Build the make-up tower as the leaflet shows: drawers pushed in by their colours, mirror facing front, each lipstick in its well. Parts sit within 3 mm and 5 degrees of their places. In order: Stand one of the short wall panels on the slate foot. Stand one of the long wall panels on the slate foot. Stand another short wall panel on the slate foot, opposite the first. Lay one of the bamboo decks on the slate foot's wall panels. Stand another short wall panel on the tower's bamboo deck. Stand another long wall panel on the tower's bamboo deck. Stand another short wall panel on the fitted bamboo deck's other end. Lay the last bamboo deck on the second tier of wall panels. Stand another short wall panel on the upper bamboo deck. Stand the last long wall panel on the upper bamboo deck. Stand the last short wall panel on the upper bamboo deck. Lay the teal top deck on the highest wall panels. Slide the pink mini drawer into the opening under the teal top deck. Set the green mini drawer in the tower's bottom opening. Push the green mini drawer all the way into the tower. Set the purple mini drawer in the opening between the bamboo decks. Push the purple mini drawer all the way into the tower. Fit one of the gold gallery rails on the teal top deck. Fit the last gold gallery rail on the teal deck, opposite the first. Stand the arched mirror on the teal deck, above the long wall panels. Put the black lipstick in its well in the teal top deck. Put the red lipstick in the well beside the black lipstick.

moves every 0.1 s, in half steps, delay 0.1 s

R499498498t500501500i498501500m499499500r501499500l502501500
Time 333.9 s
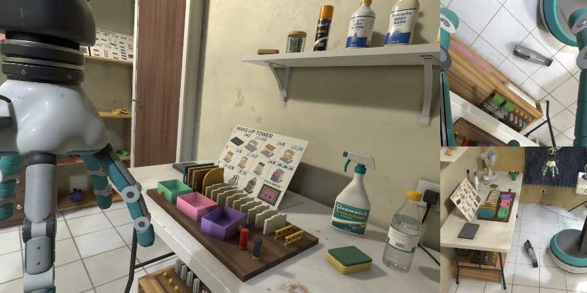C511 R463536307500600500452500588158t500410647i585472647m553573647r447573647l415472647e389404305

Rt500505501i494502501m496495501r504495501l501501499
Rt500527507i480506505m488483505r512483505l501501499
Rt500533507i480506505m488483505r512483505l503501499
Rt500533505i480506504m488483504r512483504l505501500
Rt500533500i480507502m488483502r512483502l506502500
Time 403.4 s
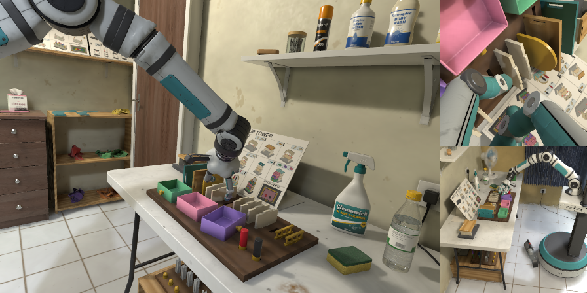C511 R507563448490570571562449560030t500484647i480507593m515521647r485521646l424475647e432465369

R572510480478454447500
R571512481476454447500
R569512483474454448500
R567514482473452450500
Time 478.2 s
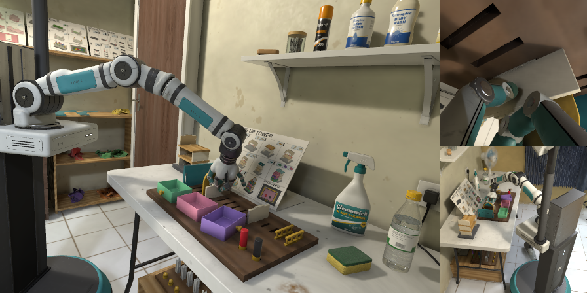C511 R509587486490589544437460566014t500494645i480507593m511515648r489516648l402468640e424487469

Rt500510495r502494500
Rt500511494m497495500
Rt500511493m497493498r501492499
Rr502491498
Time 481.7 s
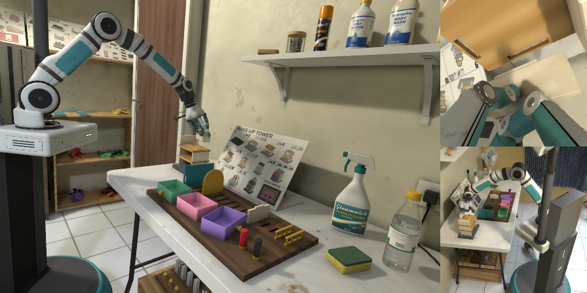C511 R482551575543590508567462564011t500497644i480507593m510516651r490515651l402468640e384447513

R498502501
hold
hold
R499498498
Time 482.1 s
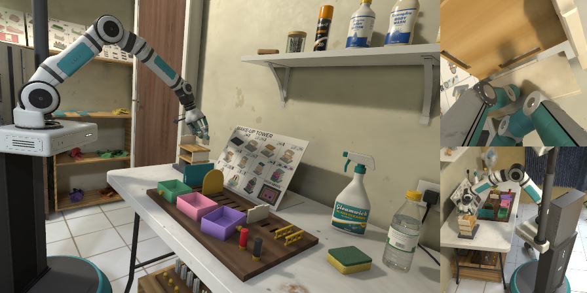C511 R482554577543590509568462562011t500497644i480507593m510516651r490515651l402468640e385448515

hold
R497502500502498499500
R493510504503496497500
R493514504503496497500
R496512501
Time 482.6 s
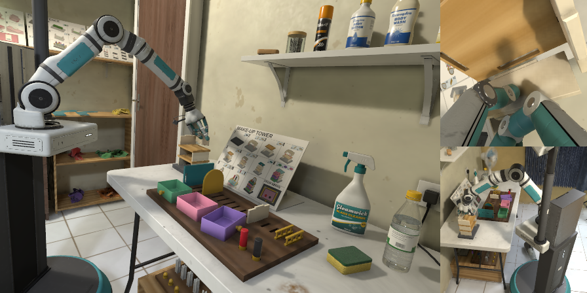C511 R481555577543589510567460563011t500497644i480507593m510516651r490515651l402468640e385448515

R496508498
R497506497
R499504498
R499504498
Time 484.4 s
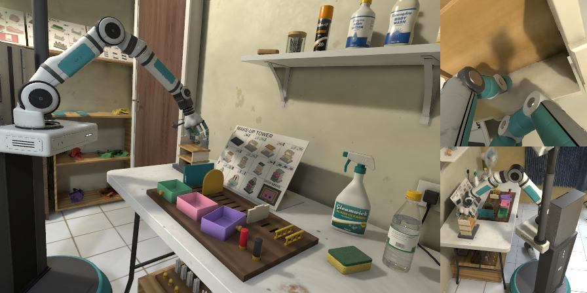C511 R481559578544589511566460563032t500483646i480507593m516523650r484522651l414472645e386449516

Rm500499498r500500498l504501501
Rm499498498r501498498l504501501
Rl504501500
Rm499499498r501498498l504501500
R497494500l504501500
R498480501m500500499l503501500
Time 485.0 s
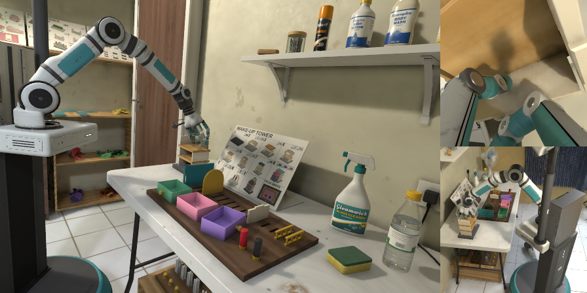C511 R481559578544589511566460563031t500484646i480507593m516522647r484522648l421474646e386449516

R501464502
R502450499499500498500
R503444492497498500500
R509458471493490501500
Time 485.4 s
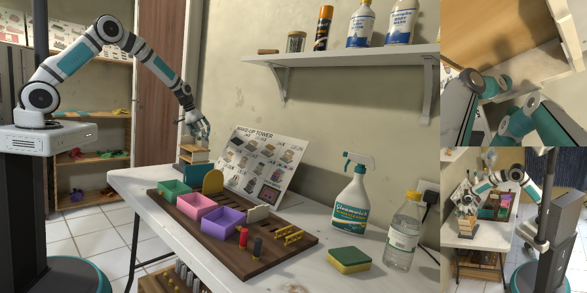C511 R481554578544589511566460563030t500484646i480507593m516522646r484521647l424475646e384448514

R522480446487480503500
R534500420482474507500
R543506400479470510500
R548512387481470511500
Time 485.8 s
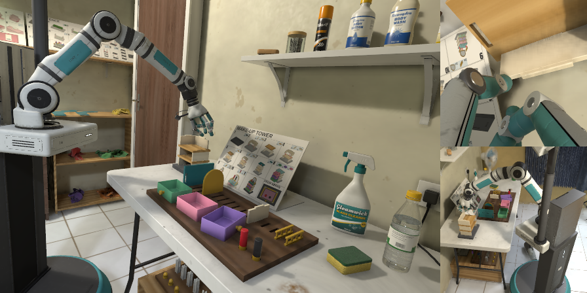C511 R486548567541591508558467575030t500484646i480507593m516522646r484521647l424475646e385446510

R550516383484470512500
R550520380485470510500
R550522380488472510500
R551522382491472511500
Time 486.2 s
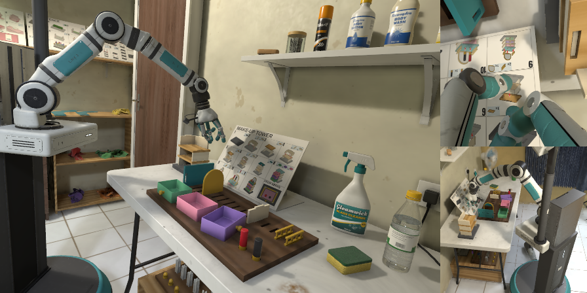C511 R497552542531595504541482589030t500484646i480507593m516522646r484521647l424475646e393449502

R551522382492472509500
R550524380495472507500
R550526380497470505500
R550526380498470504500
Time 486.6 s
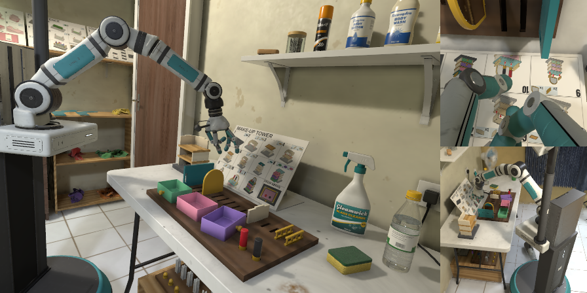C511 R509558517523597505522490597030t500484646i480507593m516522646r484521647l424475646e403455493

R549526382500470500500
R549526382500468497500
R549526382502466496500
R550526380502464493500
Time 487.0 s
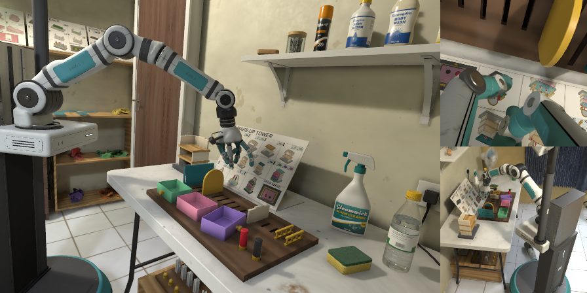C511 R520564491520598510499490600030t500484646i480507593m516522646r484521647l424475646e412464482

R550528380501462489500
R549528382503460485500
R547528383501458480500
R544526391499456477500
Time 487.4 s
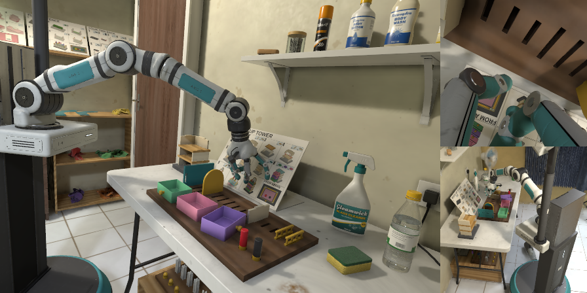C511 R531570466522596517471490595030t500484646i480507593m516522646r484521647l424475646e420479468

R537524408496458477500
R528522434497468481500
R517518459498476486500
R507510481498488491500
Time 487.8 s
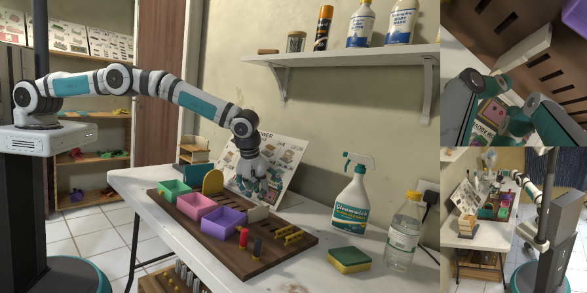C511 R540576446530592524443497582030t500484646i480507593m516522646r484521647l424475646e424496457

R499502493499496496500
hold
hold
hold
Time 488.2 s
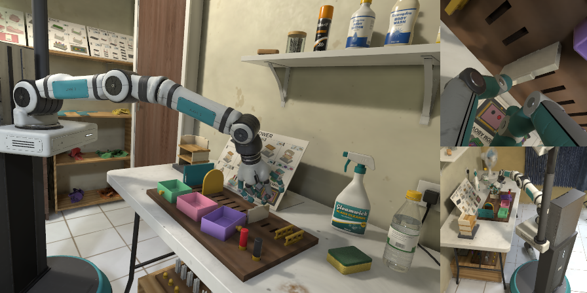C511 R541577443532591525438500578030t500484646i480507593m516522646r484521647l424475646e424499455

hold
R498498501
hold
R497498503
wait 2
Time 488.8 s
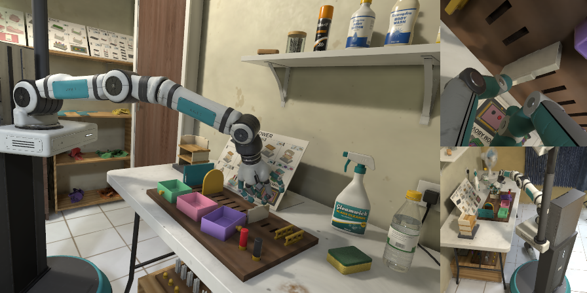C511 R541577444532591525438500579030t500484646i480507593m516522646r484521647l424475646e424499455

hold
R500508497
R503518497499502498500
R502524499
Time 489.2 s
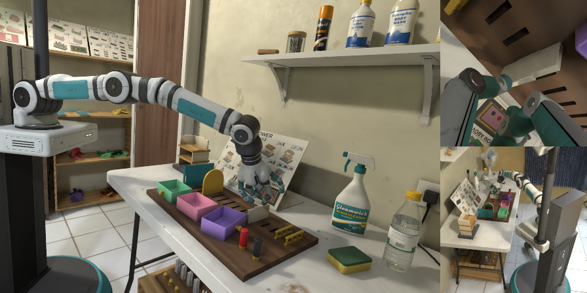C511 R541579443532591525438500579030t500484646i480507593m516522646r484521647l424475646e425500455

R498518501
R497518500
R496516498
R496510498
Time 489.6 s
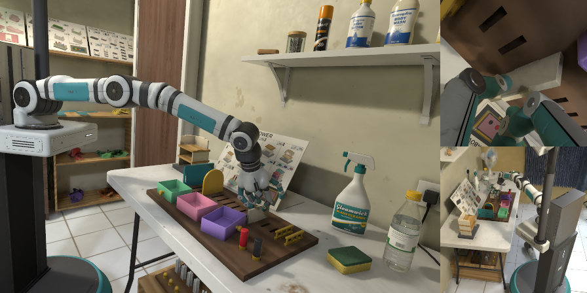C511 R542584443533591524439501579030t500484646i480507593m516522646r484521647l424475646e425503455

R497504500
hold
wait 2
Rt500506500m498497500r503497500
hold
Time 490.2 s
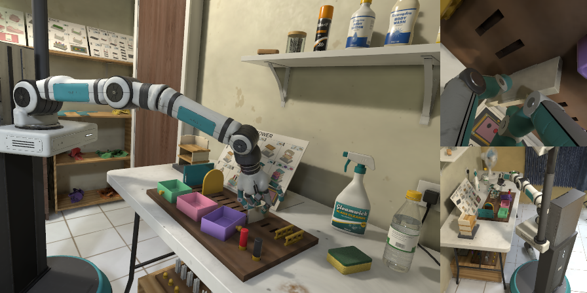C511 R542585443533591524439501579030t500484646i480507593m516522646r484521647l424475646e425504455

Rm498497500r503497500
Rm498497500r502496500
Rm498497500r502496500
Rm498497500r502496500
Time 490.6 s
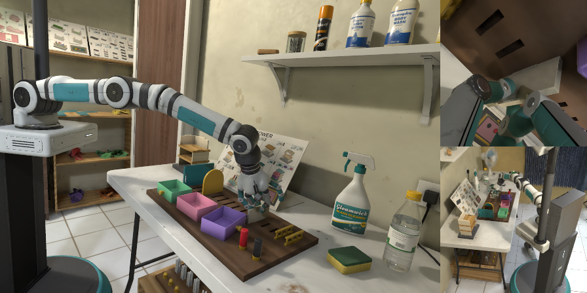C511 R542585443533591524439501579021t500490646i480507593m514519646r487518647l424475646e425504455

Rm498497500r503497500
Rm498497500r503497500
Rm498497500r503497500
Rm498497500r502496500
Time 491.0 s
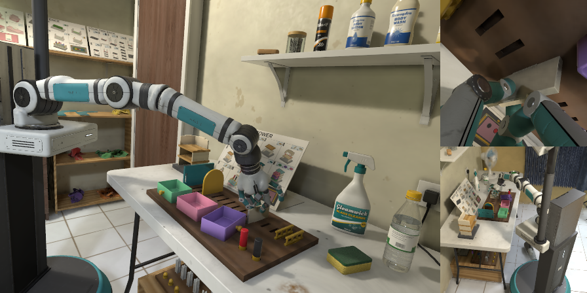C511 R542585443533591524439501579016t500490646i480507593m511515647r490514647l424475646e425504455

Rm498497500r502496500
Rm498497500r502496499
Rt500501500m497497500r502497500
Rm497497499r503497499
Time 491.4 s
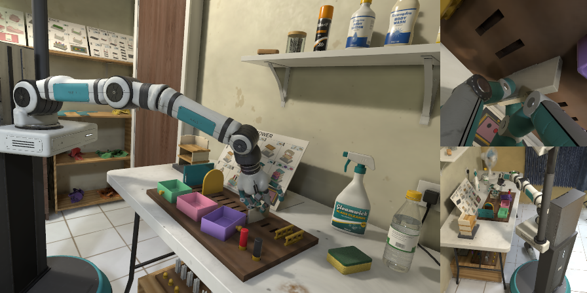C511 R542585443533591524439501579011t500489647i480507593m509512647r492511648l424475646e425504455

Rt500502500m497496499r503497499
Rt500503499r504496498
Rt500504499m498496500
Rt500505498r503496498
